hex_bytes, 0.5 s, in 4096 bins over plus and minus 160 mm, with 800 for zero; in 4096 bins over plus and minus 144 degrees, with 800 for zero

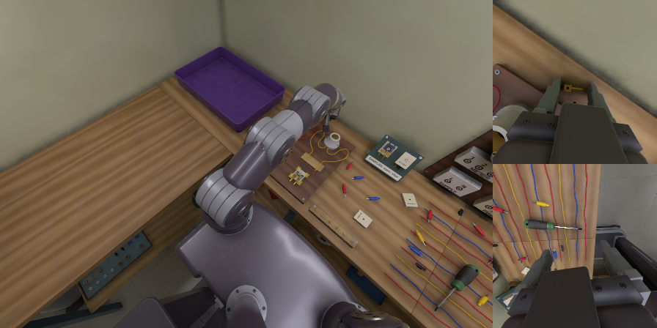R 589 560 -86, 1 100 1, -62 1 -79, 94. L 358 729 657, 17 88 44, 93 0 -36, 54. Base. Camera 732, 0 88 48, 100 0 0

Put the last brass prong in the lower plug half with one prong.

8007FB80280080080000081C80F7C1804802801833800800800
